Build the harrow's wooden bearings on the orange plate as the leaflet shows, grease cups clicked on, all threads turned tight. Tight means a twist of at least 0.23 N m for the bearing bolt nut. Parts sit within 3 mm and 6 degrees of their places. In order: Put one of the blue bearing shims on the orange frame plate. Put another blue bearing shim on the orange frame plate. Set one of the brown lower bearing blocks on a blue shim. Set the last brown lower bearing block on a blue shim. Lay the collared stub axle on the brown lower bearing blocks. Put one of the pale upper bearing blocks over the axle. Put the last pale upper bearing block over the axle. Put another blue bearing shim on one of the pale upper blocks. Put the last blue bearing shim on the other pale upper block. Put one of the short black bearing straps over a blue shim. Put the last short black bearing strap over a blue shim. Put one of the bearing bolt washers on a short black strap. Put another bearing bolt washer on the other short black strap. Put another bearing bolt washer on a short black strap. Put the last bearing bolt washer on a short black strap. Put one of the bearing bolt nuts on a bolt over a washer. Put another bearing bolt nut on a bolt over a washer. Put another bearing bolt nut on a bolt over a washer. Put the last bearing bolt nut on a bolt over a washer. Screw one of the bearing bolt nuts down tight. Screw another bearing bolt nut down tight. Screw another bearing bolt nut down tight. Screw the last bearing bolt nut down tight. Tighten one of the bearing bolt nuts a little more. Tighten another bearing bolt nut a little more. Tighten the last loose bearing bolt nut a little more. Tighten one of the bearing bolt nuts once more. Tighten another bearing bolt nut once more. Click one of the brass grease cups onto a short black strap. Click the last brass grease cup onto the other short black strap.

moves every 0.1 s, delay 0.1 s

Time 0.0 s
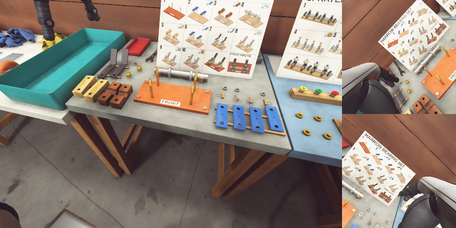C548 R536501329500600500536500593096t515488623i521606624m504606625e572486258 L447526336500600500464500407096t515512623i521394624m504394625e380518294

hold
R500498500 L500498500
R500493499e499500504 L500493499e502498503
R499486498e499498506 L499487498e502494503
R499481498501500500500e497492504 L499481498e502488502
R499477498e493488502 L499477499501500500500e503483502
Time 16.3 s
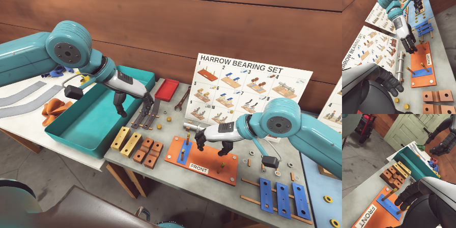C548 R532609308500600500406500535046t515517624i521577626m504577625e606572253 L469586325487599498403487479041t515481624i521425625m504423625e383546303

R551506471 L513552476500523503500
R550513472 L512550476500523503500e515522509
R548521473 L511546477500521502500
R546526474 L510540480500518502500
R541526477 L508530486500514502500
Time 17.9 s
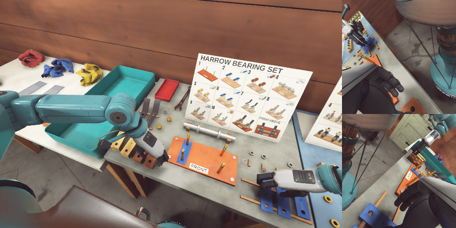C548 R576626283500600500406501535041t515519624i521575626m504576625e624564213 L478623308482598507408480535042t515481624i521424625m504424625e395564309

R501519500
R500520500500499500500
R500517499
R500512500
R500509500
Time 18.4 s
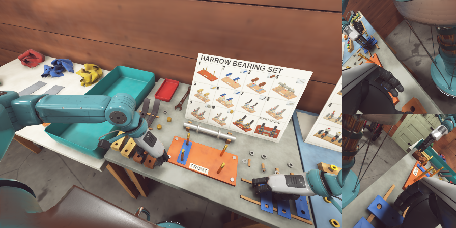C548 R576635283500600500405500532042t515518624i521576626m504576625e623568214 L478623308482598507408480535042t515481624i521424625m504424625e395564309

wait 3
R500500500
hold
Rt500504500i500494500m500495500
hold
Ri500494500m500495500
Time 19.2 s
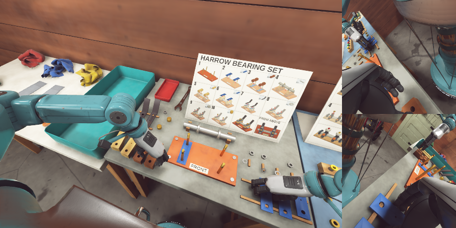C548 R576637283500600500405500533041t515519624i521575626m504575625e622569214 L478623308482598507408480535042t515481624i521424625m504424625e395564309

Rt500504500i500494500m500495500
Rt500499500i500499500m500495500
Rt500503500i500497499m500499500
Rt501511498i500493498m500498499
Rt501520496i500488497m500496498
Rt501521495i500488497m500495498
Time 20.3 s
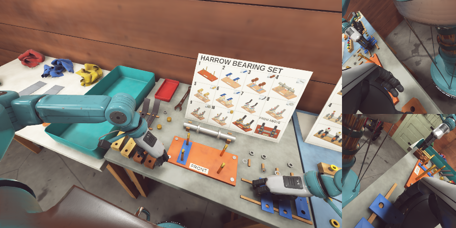C548 R576637283500600500405500533031t515523624i521568625m505569625e622569214 L478623308482598507408480535042t515481624i521424625m504424625e395564309

R499480501
R492468507e505488505
R479464516500501500500
R469465524
R464468528500501500500
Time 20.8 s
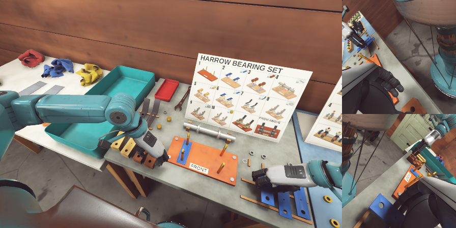C548 R572626286501600500406501533031t515522624i521568625m504569625e623566217 L478623308482598507408480535042t515481624i521424625m504424625e395564309

R462471529500502500500
R460473530
R461481530501501501500
R465493528501501501500
R471502522
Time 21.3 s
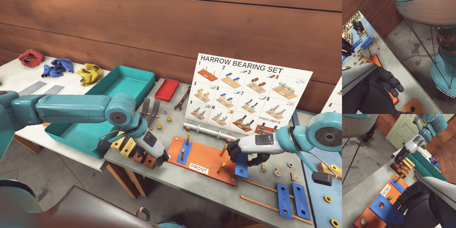C548 R550611303500600500406500535031t515522624i521568625m504569625e617569238 L478623308482598507408480535042t515481624i521424625m504424625e395564309

R478505516500501500500
R487504510
R495501504
R499500501
hold
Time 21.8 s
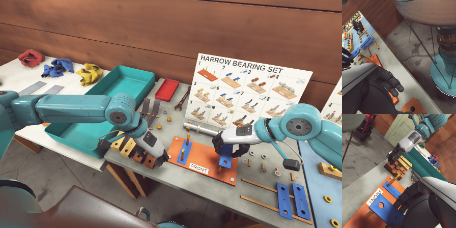C548 R542613309500600499407500536031t515522624i521568625m504569625e610572248 L478623308482598507408480535042t515481624i521424625m504424625e395564309

hold
R500501500
R501503500500501501500
R501505499
R500505499
R499505500
R499505500
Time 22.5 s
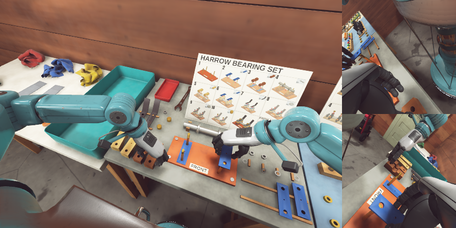C548 R542615309499600500407500537031t515522624i521568625m504569625e610573247 L478623308482598507408480535042t515481624i521424625m504424625e395564309

R500504500
R500504500t503521495
R500504500
hold
hold
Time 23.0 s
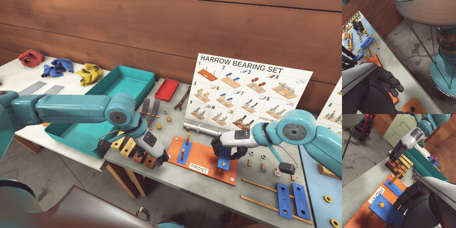C548 R542617309499600500407499537031t516522625i521568625m504568625e609574247 L478623308482598507408480535042t515481624i521424625m504424625e395564309

hold
R501505500
R501510500
R500516500e499503499
R500519500
R500520500
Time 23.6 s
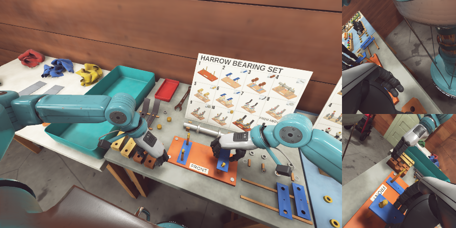C548 R542621309499600500407499537031t516523625i521568625m504569625e609575246 L478623308482598507408480535042t515481624i521424625m504424625e395564309

R500520500
R500518500
R500515500
R500512500
R500508500
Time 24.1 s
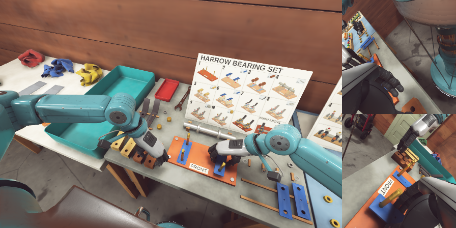C548 R542631309499600500407499537031t516523625i521568625m504569625e607579245 L478622308482598507408480535042t515481624i521424625m504424625e395564309

R500504499
hold
hold
hold
Rt501511498i500493499m500497499 L499504502
R500499500t499500500i500499500m500499500 L499509504
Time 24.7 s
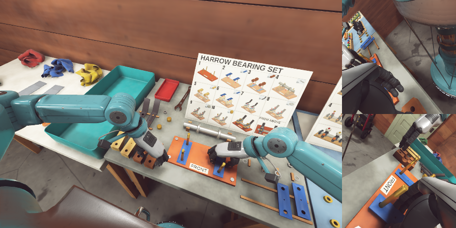C548 R542634309499600500407499537031t516523625i521568625m504569625e607580245 L478622308482598507408480535042t515481624i521424625m504424625e395564309

R500498500t500499500i500501500m500501500 L499515505500500501500
R500496500t500498500i500501500m500502500 L500518505
R500490500t501499500i500502500m500502500 L500517503
R500485500t500498500i500503500m500503500 L500515502
R500489500t500495500i500508500m500507500 L500512501
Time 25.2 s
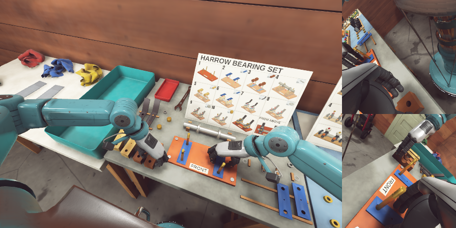C548 R542632309499600500407500537035t515520625i521570626m504570626e607579245 L477629310481598507408480535042t515481624i521424625m504424625e396567308

Rt500496500 L500509500
L501506499
L501503499t500501500
L502502500
L502502500
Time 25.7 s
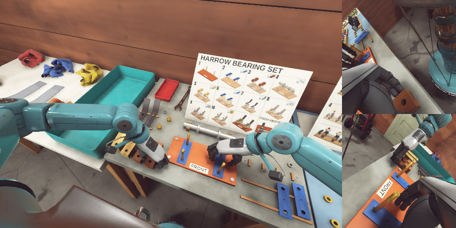C548 R542629309499600500407499537046t515516625i521577626m504578626e608578245 L478634310481598507408480535042t515482624i521424625m504424625e396569308

hold
R500499500
hold
hold
Lt500497500i500503500m500503500
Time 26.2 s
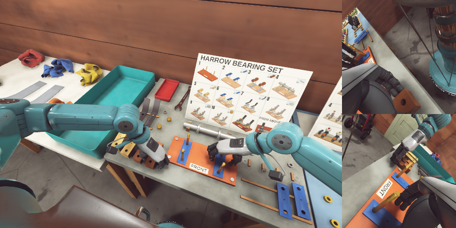C548 R542628309499600500407499537047t515516625i521578626m504578626e608578245 L478635310481598507408480535043t515482624i521424625m504424625e397569308

Lt500495500i500505500m500505500
Li500505500m500505500
Lt500496500i500505500m500505500
Lt500501500i500501500m500505500
Lm500502500
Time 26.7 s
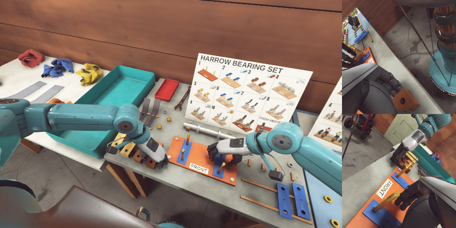C548 R542628309499600500407499537047t515516625i521578626m504578626e608578245 L478635310481598507408480535035t515479624i521429626m504429625e397569308

Lt501488498i500508498m500503499
Lt502474494i499516496m500506498
Lt503466489i499521493m500509496
hold
Lt503468489i500522493m500511496
hold
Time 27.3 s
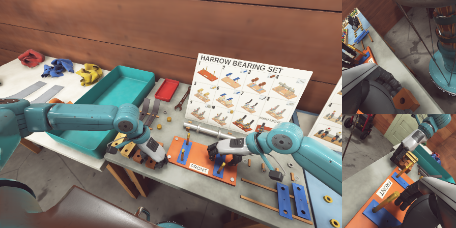C548 R542628309499600500407499537047t515516625i521578626m504578626e608578245 L478635310481598507408480535030t515476624i521431625m504431625e397569308

hold
R506488499 L500487499
R512475498500499500500 L502472499
R519463496 L510460499
R525459494 L520455497500501500500
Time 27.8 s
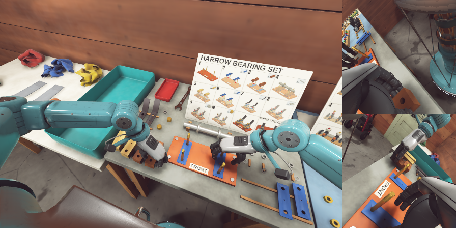C548 R544625309499600500407499537047t515516625i521578626m504578626e610576244 L478631310481598507408480535030t515476624i522431625m504431625e396567309

R535465492 L532457495e528493522
R544475490 L540463494500501499500e539495525
R550485488500499499500 L547472494
R551491488 L550480493499501499500
R546495489499499500500 L553490492499502499500
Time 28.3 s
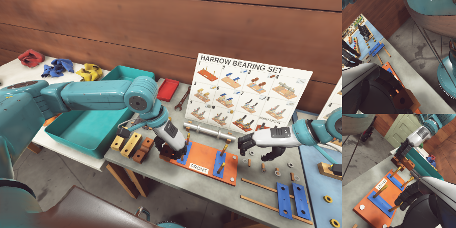C548 R564607304500600500407500536047t515516625i521578626m504578626e619566235 L496609308482598507409481536030t515476624i522431625m504431625e413564320

R540496490499499500500 L554498492500502499500
R531497493e506490487 L555503492
R522499495 L554504492500501498500
R511499498 L550505492
R503500499 L543504494500501498500
